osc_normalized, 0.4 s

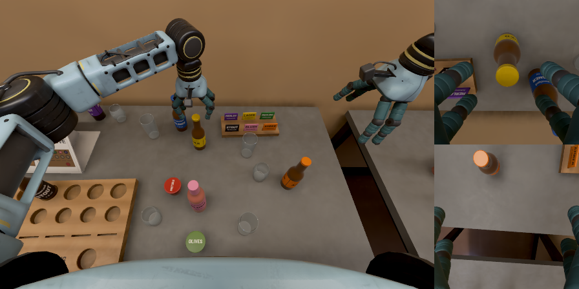R 422 -331 1125, -1 15 -99, 100 8 0, 112, tips 19 -66 131, 19 66 131, -19 66 131, -19 -66 131. L 531 68 1023, -1 0 -100, 1 100 0, 62, tips 19 39 131, 19 -39 131, -19 -39 131, -19 39 131. Base. Head 0 57. Camera 124 -2 1467, 54 0 -84, 0 -100 0

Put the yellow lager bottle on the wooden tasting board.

[0.000, 0.000, 0.000, 0.000, 0.000, 0.000, -1.00, 0.000, 0.000, 0.000, 0.000, 0.000, 0.000, 0.000, 0.000, 0.000, 0.000, 0.000, 0.000, -0.003, -0.004, -0.068, 0.000, 0.000, 0.000, -0.04, -0.006, -0.019, -0.006, 0.000, 0.030, -0.001, 0.000, 0.024, 0.000, 0.000, -0.026, 0.000, 0.000, 0.000, 0.000, 0.000, 0.000]
